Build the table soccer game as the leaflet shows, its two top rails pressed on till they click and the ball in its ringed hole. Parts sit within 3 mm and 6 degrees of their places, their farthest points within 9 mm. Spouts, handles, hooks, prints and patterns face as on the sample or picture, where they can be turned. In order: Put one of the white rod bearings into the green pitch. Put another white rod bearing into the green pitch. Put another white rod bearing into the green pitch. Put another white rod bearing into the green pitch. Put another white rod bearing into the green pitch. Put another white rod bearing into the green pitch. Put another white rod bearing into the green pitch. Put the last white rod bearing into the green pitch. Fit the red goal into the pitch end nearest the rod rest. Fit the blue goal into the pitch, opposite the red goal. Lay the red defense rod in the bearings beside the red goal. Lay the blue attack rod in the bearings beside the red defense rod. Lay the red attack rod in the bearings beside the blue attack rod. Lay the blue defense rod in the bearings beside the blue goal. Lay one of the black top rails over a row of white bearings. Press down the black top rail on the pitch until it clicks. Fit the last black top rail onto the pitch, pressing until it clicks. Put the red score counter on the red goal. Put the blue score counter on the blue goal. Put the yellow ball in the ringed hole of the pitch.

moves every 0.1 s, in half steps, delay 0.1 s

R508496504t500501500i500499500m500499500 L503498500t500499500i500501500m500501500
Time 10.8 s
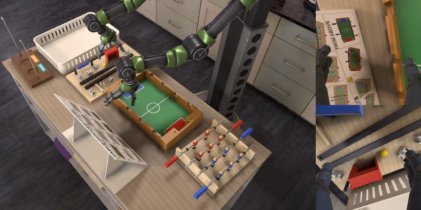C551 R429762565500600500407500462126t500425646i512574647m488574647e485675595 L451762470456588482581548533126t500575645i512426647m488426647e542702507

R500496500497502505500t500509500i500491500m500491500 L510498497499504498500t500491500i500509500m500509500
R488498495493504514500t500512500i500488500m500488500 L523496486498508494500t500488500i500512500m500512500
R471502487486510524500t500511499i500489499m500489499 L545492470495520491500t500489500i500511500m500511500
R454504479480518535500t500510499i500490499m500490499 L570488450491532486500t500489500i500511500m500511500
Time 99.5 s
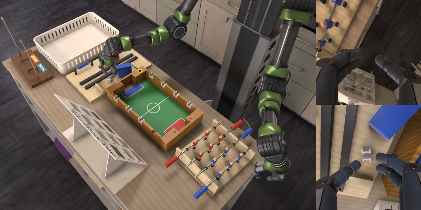C551 R428775533503600498590497457027t500477645i512522646m488521647e521715565 L607754372494600508592509463023t500521645i512480647m488480647e621711455

R501504504
hold
hold
R501506502502500499500
R503516501
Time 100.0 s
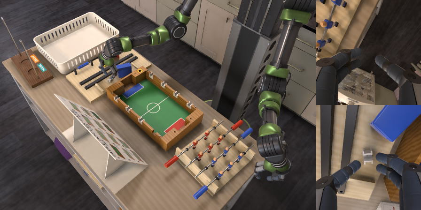C551 R428775533502600498590497457027t500477645i512522646m488521647e521715565 L607754372494600508592509463023t500521645i512480647m488480647e621711455

R503528501502502499500
R503538501
R501540502
R501532502
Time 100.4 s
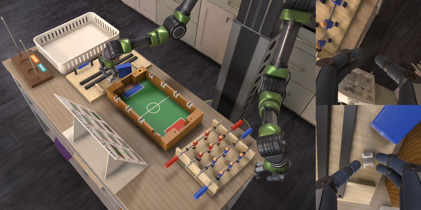C551 R429780533503600499590497456027t500477645i512522646m488521647e520715564 L607754371494600508592509463023t500521645i512480647m488480647e621711455

R501520502
hold
hold
hold
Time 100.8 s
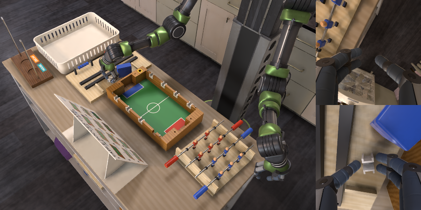C551 R428784533503600499590497456027t500477645i512522646m488521647e520714564 L607754371494600508592509463023t500521645i512480647m488480647e621711455

hold
Rt500504500i500496500m500495500
hold
Rt500504500i500496500m500495500
Rt500504500i500496500m500494500
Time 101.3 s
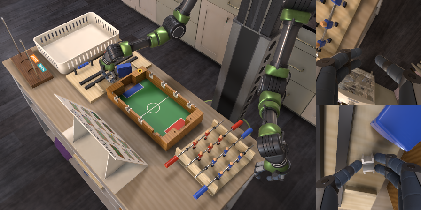C551 R429784533503600499590497456019t500481645i512518646m488517647e520714564 L607754371494600508592509463023t500521645i512480647m488480647e621711455

Rt500504500i500496500m500495500
Rt500499500i500496500m500499499
Rt500503499i500498499m500497498
Rt500509497i500495498m500492497
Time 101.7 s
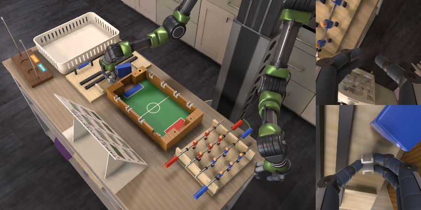C551 R429783533503600499590497456017t500481646i512515647m488515647e520714564 L607754371494600508592509463023t500521645i512480647m488480647e621711455

Rt500516494i500491496m500488496
Rt500516493i500489496m500487495
R502492499
R504480499i500489496m500486495
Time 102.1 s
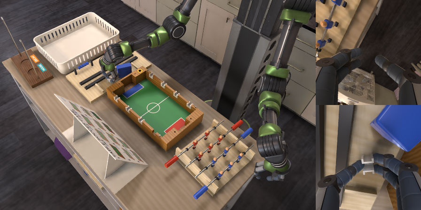C551 R429783533503600499590497456013t500484644i512515646m488515646e520714564 L607754371494600508592509463023t500521645i512480647m488480647e621711455

R509458489500496500500
R518430477500490500500
R532406458500484500500
R547392438500476500500
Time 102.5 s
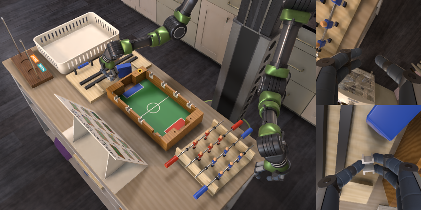C551 R431774529503600499591497459013t500484644i512515646m488515647e522716564 L607754372494600508592509463023t500521645i512480647m488480647e621711455

R560398419500468500500
R571416403499462498500
R578444392499458498500
R585468382499454498500
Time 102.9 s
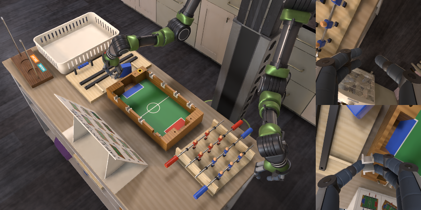C551 R441760515503600500597498478013t500484644i512515646m488515647e527717560 L607754371494600508592509463023t500521645i512480647m488480647e621711455

R588484377499452498500
R591492373498450501500
R591496371498450501500
R592498371498450501500
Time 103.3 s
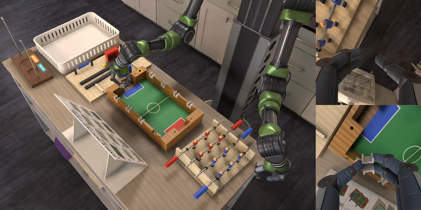C551 R455758494502600501600497505013t500484644i512515646m488515647e532717555 L607754371494600508592509463023t500521645i512480647m488480647e621711455

R591498371499450498500
R593500373499452498500
R591500373499452498500
R593500373497452499500
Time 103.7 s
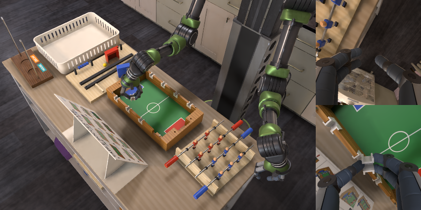C551 R472758470503600502593497536013t500484644i512515646m488515647e535715547 L607754371494600508592509463023t500521645i512480647m488480647e621711455

R591502373497454499500
R591508373497454499500
R587520379497458499500
R583534387497460499500
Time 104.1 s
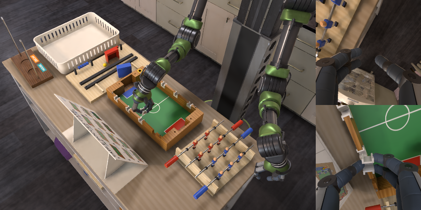C551 R485760452503600502583497556013t500484644i512515646m488515647e537710537 L608754371494600508592509463023t500521645i512480647m488480647e621711455

R569540404498466501500
R554538428498476501500
R534528455498484501500
R518514479
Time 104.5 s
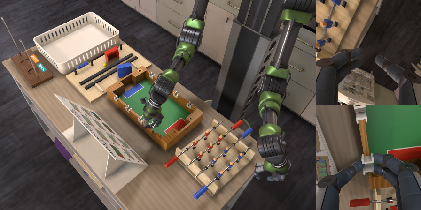C551 R495766438502600503573497568013t500484644i512515646m488515647e539705529 L608754371493599508592509463023t500521645i512480647m488480647e621711455

hold
R503500501
hold
hold
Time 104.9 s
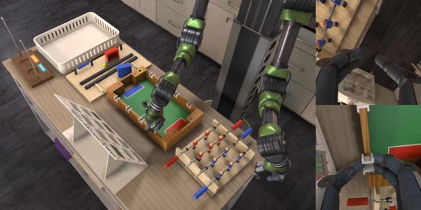C551 R495767437502600502572497569013t500484644i512515646m488515647e539705528 L607754371493599508592509463023t500521645i512480647m488480647e622711455

R501498504499500498500
R499500504503498495500
R497504505504496494500
R497506505
R499510503
